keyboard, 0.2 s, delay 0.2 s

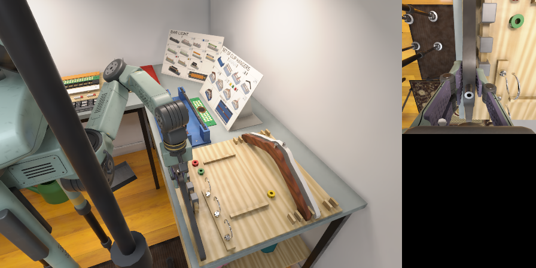R -83 570 473, 0 100 0, 94 0 33, 19. Base. Camera 681, -2 63 77, 100 3 0

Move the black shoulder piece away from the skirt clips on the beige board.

> x19
